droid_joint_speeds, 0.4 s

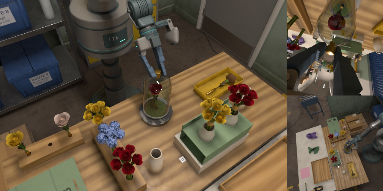R joints 3 28 123 1 -14 -1, 647 -33 269, 68 -4 -73, 5 100 0, 27. Torso joints 341. Base. Camera 1134 -399 883, -54 32 -78, 52 85 -1

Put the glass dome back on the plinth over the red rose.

[0.00, 0.05, 0.00, -0.01, -0.04, 0.01, 1.00, 0.000, 0.000, 0.000, 0.000]
